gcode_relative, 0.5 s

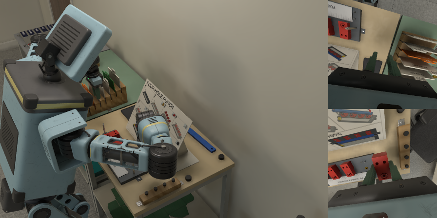R 356 -221 139, 0 0 -100, 0 -100 0, 36. L 341 295 182, 1 -1 -100, 1 100 -1, 30. Base. Camera -168 -1279 1280, 40 69 -60, 85 -53 -4

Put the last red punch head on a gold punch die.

T1 G91 G1 X-29.9 Y86.4 Z-37.9 A0.0 B0.0 C0.0 S0.7
